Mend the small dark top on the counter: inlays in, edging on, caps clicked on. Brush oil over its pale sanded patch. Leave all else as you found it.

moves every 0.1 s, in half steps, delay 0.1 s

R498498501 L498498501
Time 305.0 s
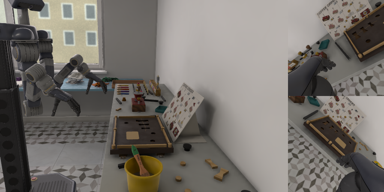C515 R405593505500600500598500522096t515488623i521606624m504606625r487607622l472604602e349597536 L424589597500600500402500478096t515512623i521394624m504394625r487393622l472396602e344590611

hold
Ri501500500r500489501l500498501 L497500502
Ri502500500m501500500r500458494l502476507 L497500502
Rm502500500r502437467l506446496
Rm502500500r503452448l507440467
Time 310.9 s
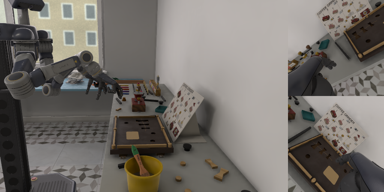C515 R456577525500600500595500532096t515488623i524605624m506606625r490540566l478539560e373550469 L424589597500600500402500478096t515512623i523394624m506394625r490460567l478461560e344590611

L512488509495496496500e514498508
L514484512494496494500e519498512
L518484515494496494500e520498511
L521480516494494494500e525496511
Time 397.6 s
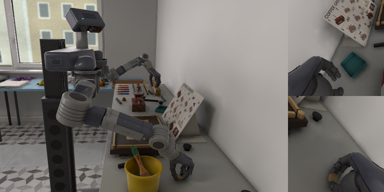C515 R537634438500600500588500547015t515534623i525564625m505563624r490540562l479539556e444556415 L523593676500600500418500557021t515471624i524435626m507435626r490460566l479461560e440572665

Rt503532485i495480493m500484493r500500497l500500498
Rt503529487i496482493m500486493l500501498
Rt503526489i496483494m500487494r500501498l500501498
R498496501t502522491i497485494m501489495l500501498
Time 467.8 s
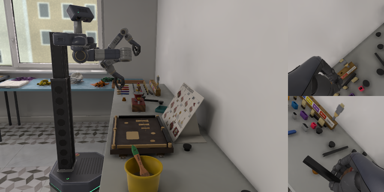C515 R451596703500600500594499533010t516534624i523559625m506558626r490541557l478541552e468525631 L483540768500600500400500501000t514459624i523452625m506450625r490459561l478460555e408543795

R496366498e494432478 Li501498500
R498366497m500489495r500502499l500500499e490432478 Lt500496498i501498500l501500499
R500368496e487436478
R502368492e485440474
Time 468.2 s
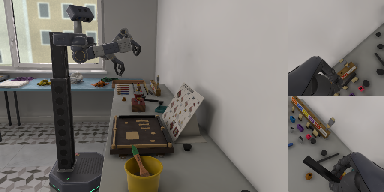C515 R451567702500600500594500533010t516534624i523559625m507558625r490543556l478542551e466510627 L483540768500600500400500501000t514460624i524452625m506450625r490459561l479460555e409543795

R506374471
R514386445e495484445
R524418414500502500500e501510418
R533450386500506500500e490514385
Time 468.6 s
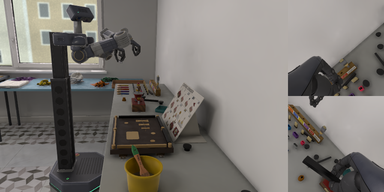C515 R453544695500600500594500533010t516534624i523559625m507558625r490543556l478542551e464504619 L483540768500600500400500501000t514460624i524452625m506450625r490459561l479460555e409543795

R536478372500506500500e476520361
R537494369500506500500e465538358
R535502370500506500500e455556364
R535502370e441568372
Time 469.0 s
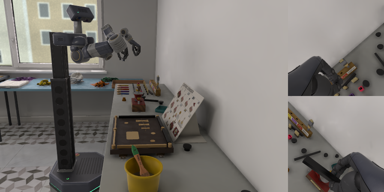C515 R461540667500600501596500529010t516534624i523559625m507558625r490543556l478542551e459509591 L483540768500600500400500501000t514460624i524452625m506450625r490459561l479460555e409543795

R535500370497504499500e420558375
R535500370497506499500e389532378
R534500369499506498500e368524390
R534500369499506498500m498488494e379542416
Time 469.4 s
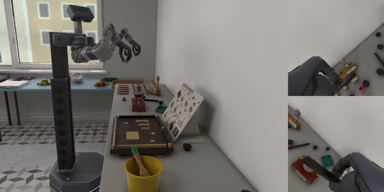C515 R469540639500600500597500526010t516534624i523559625m507558625r490543556l478542551e441520563 L483540768500600500400500501000t514460624i524452625m506450625r490459561l479460555e408543795

R532506370500506500500e400562445
R531514371498506501500e415572462
R522526371497506499500e415572474
R512538375497506499500e415576482
